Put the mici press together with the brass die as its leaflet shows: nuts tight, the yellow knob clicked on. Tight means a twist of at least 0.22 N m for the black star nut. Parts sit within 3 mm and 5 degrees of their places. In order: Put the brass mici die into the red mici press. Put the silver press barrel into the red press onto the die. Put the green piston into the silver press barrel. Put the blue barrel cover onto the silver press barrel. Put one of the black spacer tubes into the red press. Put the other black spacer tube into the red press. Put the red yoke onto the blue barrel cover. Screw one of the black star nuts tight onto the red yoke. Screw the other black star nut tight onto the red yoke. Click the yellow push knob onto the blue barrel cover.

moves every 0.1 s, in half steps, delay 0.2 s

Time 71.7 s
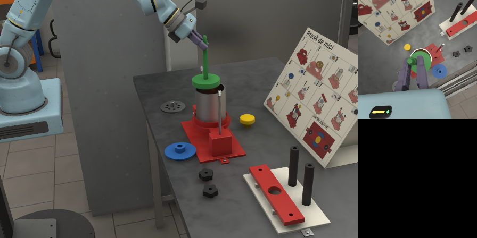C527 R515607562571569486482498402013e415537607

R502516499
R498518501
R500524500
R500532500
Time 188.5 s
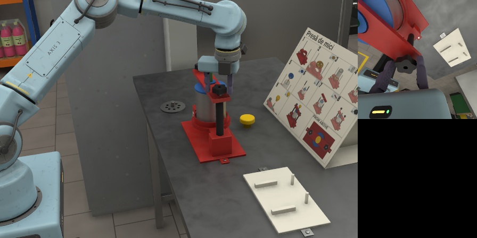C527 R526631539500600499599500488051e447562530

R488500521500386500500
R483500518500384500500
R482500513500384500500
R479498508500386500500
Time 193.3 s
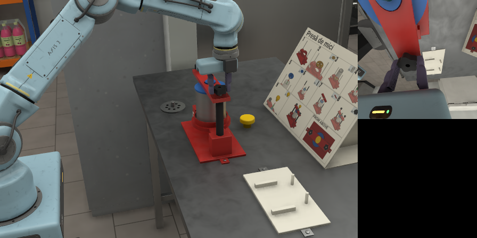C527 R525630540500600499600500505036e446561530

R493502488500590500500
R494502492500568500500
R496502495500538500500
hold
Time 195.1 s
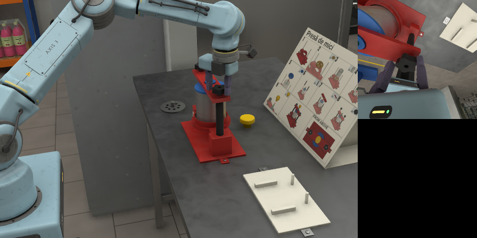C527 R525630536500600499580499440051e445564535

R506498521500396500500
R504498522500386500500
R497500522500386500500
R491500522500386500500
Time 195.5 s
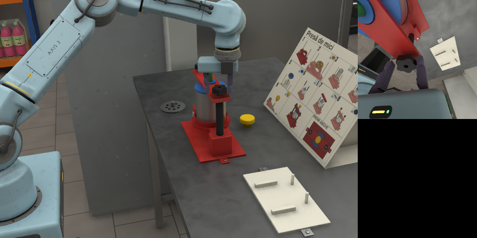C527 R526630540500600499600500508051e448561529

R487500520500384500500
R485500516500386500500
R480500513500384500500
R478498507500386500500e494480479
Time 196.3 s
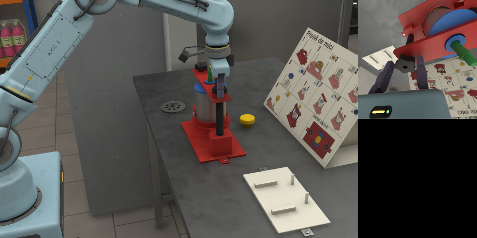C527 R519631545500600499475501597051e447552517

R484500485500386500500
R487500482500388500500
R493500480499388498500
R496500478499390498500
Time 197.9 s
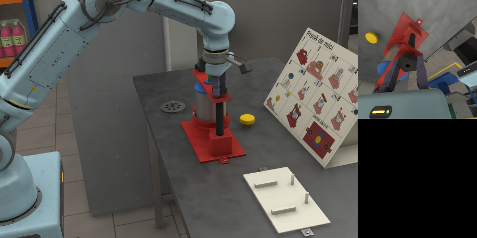C527 R519631535500600499454499411037e455549494

R495500504500536500500
R492500506500562500500
R490500510500586500500e482492529
R490500513500600500500e479494536
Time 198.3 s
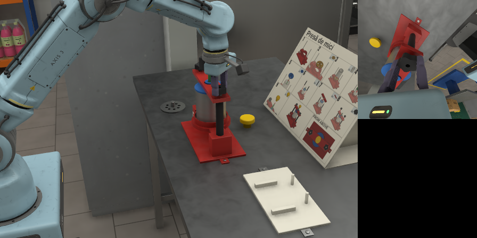C527 R518631536500600499433499426036e454548496

R492500516500606500500e482498536
R495500516500610500500e485500536
R498500517500608500500
R500500517500608500500
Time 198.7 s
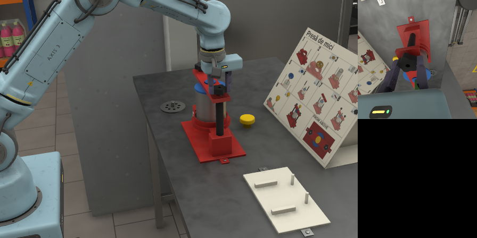C527 R516631539500600499400500496036e450547504

R505500516500610500500
R508500514500610500500
R510500513502610499500
R513500510500610500500
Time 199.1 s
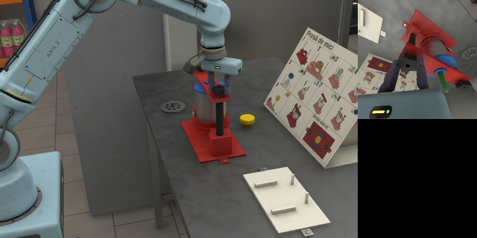C527 R518631543500600499429501571036e448550512

R515500506500612500500
R515500504500612500500
R514500499500608500500
R515500496500610500500e497522535
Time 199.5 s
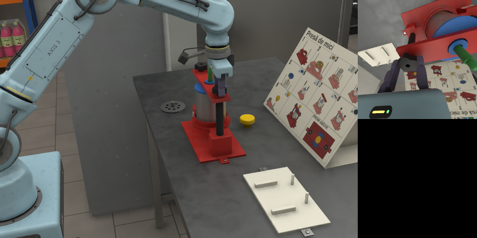C527 R521631544500600499504501600036e448553519

R514500492500612500500
R513500490500610500500
R510500487500610500500
R506500485500612500500
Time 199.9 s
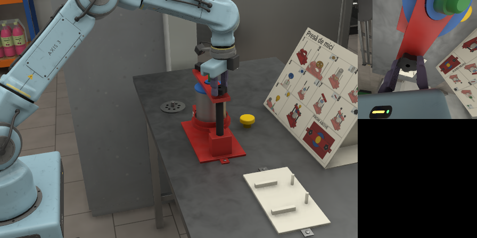C527 R524631543500600499576501565036e447558525

R504500485500610500500
R500500483500608500500
R497500482500610500500
R494500485500602500500
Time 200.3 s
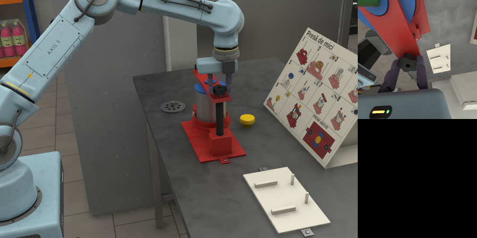C527 R525630539500600499599500486036e446561531

R493500488500584500500
R494500492500556500500e490514523
R496500495500528500500e494510515
R499500498
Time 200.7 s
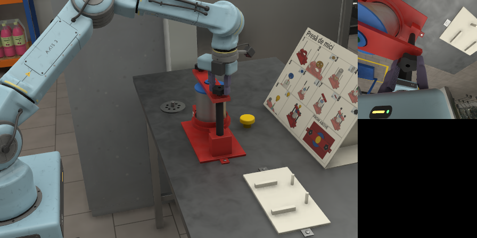C527 R524630536500600499572500431036e444564536

hold
hold
R500500500500500500514
hold
hold
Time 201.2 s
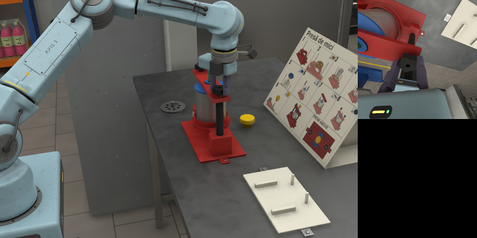C527 R524630536500600499570500428037e443565536

hold
R500500500500496500500
R503500498500488500500
R509500498500474500500
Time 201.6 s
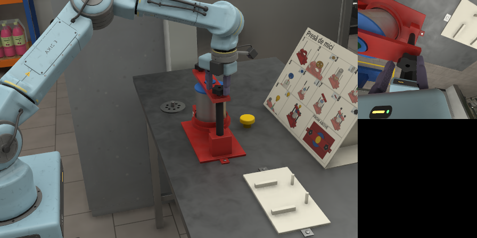C527 R524630536500600499570499428051e444565536

R510500503500456500500
R507500510500434500500
R506500518500408500500
R504500522500390500500
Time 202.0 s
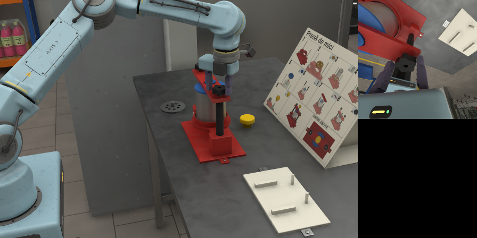C527 R526631537500600499586499449051e446563533

R500500523500386500500
R497498522500384500500
R490500520500386500500
R486500518500386500500
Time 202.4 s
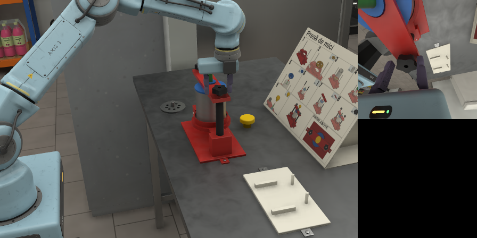C527 R526631541500600499596500528051e448560527

R484500515500386500500
R480500510500386500500
R478500507500386500500
R476498501500384500500
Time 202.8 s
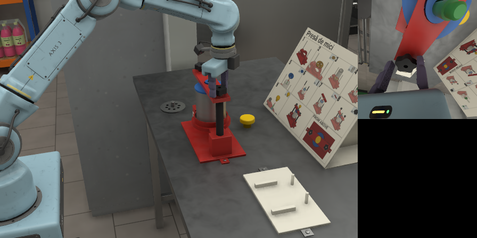C527 R523631545500600499541501591051e448555521

R478500494500384500500e494478472
R480500490500382500500
R482500489499386498500
R485500484500384500500
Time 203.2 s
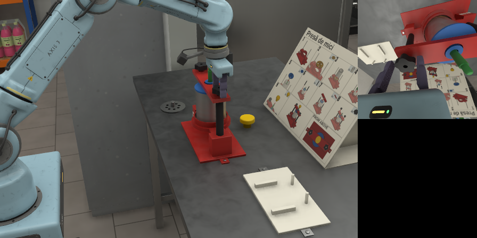C527 R518631544500600499456501590051e448551514

R487500480500388500500
R493500478500388500500
R499498478500394500500
R504500479500396500500
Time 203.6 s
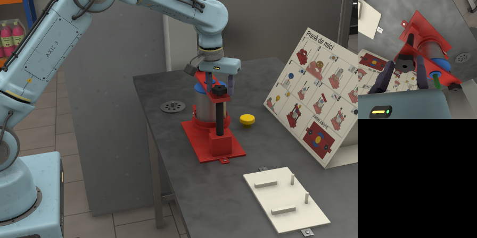C527 R515631541500600499403500524051e449547505

R507500480500396500500
R510500483500398500500
R510500487500412500500
R513500490500426500494
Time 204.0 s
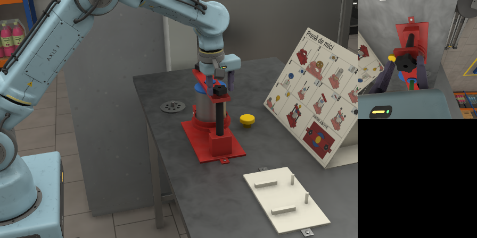C527 R516631536500600499415500447051e452547498

R510500497500448500500
R510502503500470500460
R504500505500486500460
R501500502500496500462
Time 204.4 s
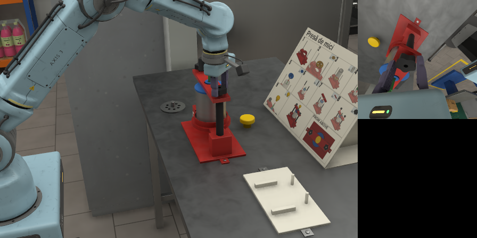C527 R518631535500600499450499413043e455549495

hold
R500500500
R497500502500520500500
R494500505500546500500
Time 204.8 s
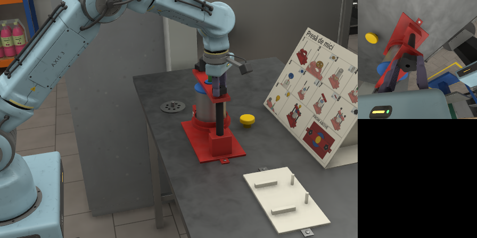C527 R519631536500600499454499411037e455549495

R490500507500574500500
R488500511500594500500
R491500514500604500500
R494500515500606500500
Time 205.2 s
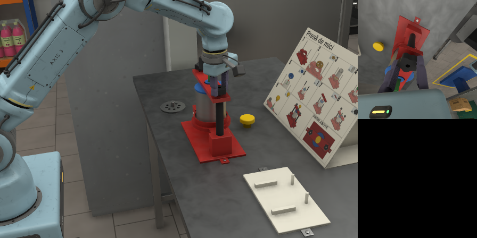C527 R517631537500600499421500438037e453548499

R496500518500610500500e483500540
R499500518500610500500e484504542
R503500518500608500500e487508540
R506500515500610500500
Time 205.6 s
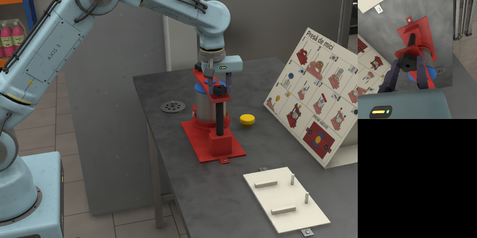C527 R516631540500600499401500514037e449548507

R510500513500610500500
R511500512500610500500
R514500509500610500500
R515500506500612500500
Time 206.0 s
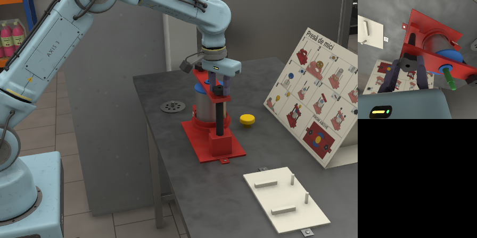C527 R518631543500600499443501582037e448551514

R517500502500612500500
R516500498500610500500
R515500494500610500500
R514500492499610498500
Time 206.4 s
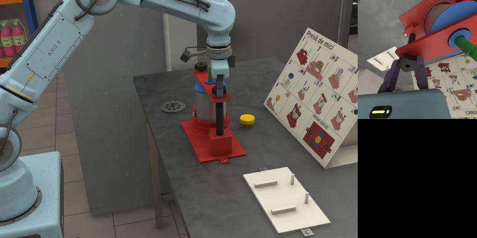C527 R522631544500600499523501597037e448555521

R512500489499610498500e494520532
R509500486500612500500e491520532
R506500485500610500500
R502500483500610500500
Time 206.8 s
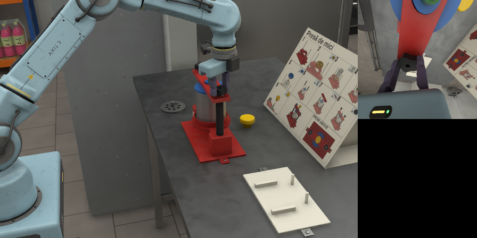C527 R525631542500600499587501549037e447559527

R500500483500610500500
R495500484499610498500
R495500486499594498500
R493500490500572500500
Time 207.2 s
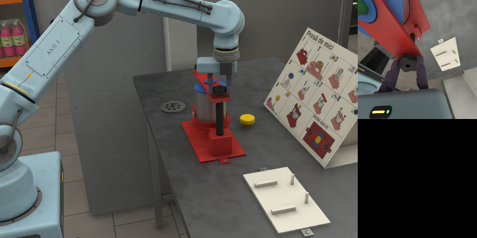C527 R525631538500600499595500468037e445563533

R495500494500546500500
R498500497500518500500
R500500500500504500500
hold
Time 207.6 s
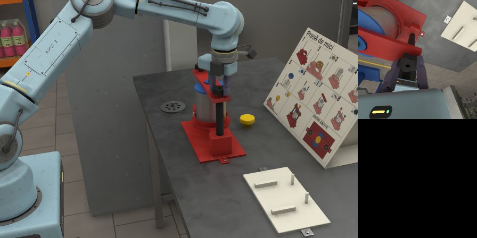C527 R524631536500600499570500429037e444564536

R500500500500500500513
hold
hold
hold
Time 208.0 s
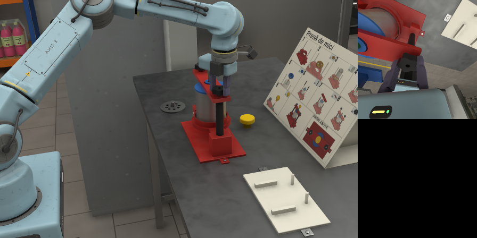C527 R524631536500600499570500428042e444564536

hold
R502500499500494500500
R506500498500484500500
R508498501500468500500
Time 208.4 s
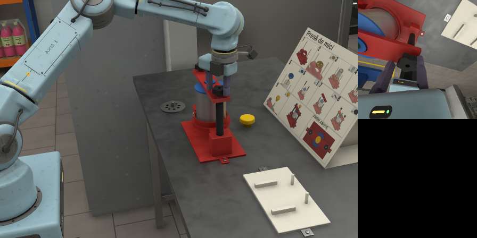C527 R524631536500600499570500429050e444564536

R509500506500448500500
R508500511500422500500
R506500518500400500500
R501498522500390500500
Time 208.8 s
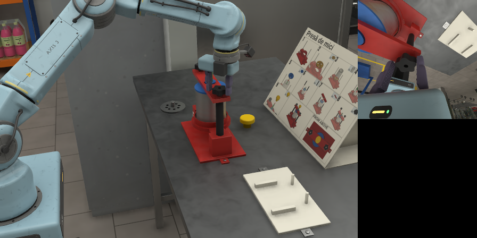C527 R526631537500600499589500455050e446563532

R498500524500384500500
R494500522500384500500e504488482
R490500520500384500500
R485500516500386500500
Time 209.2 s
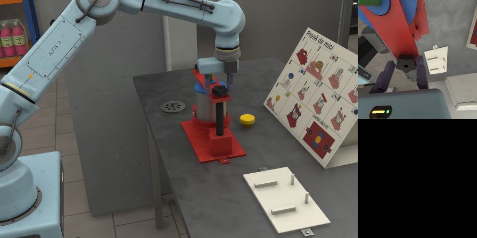C527 R526631542500600499593500536050e448560527

R480500513500384500500
R477500510500384500500
R478498504500386500500
R478500497500384500500
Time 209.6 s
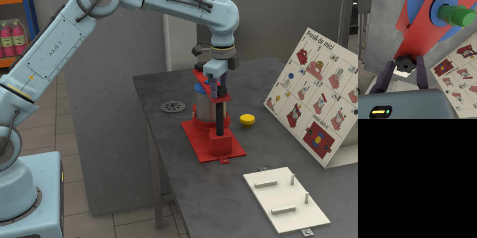C527 R522631545500600499532501595050e448555521

R478500494500384500500
R480500490500386500500
R484500485500386500500
R487500482500386500500
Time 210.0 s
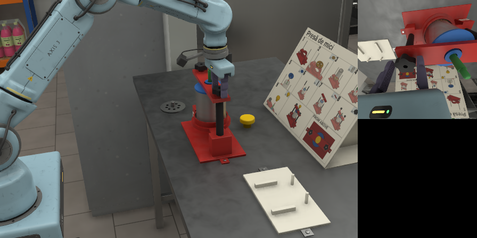C527 R518631545500600499448501585050e448550513

R490498480500388500500
R494498479500392500500
R500500477500394500500
R504500479500396500500e510498470
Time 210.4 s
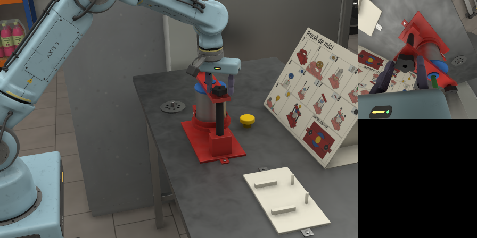C527 R515631541500600499401500516050e450547504

R508500481500394500500
R511500484500402500500
R513502488500416500500
R511500494500434500494
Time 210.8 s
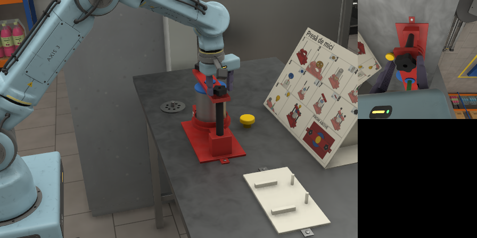C527 R516631536500600499419499441050e453547497

R510500500500456500500
R508500501500476500460
R502500503501490502460
R501500502501498502462
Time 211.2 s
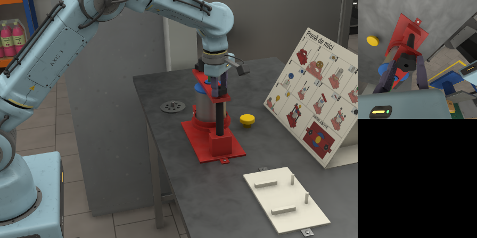C527 R519631535501600499452499412042e455549495

hold
R498500501500508500500
R495500504500532500500
R492500506500558500500
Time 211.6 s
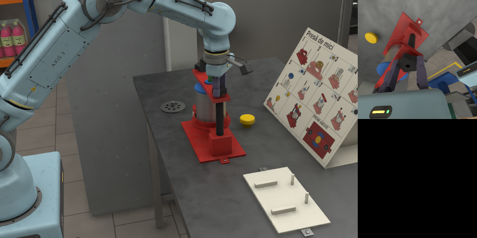C527 R519631535500600499453499411037e455549495

R490500510500580500500
R490500513500598500500
R492500516500606500500
R495500516500604500500
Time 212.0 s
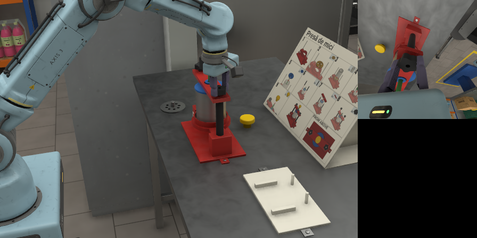C527 R517631537500600499417500444037e452548499

R498500517500606500500
R500500517500608500500
R503500518500610500500
R508500517500610500500e490512543
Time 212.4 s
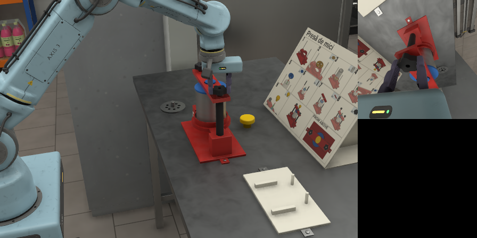C527 R516631540500600499402500521037e449548507

R511500514500610500500e493516543
R514500512500610500500e496518538
R516500508500610500500e498518534
R516500505500612500500e498520534
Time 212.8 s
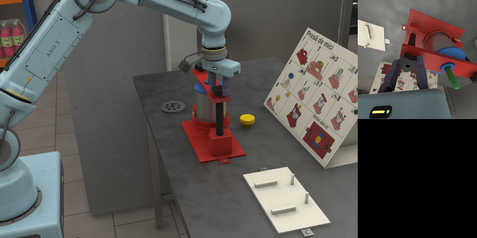C527 R518631543500600499449501586037e448551515

R516500501500610500500
R516500498500610500500
R515500494500610500500
R513500490500610500500
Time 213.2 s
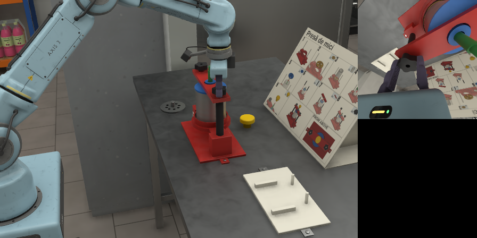C527 R522631544500600499530501595037e448556522

R510500487500610500500
R509500486500610500500
R505500484500608500500
R501500482500610500500
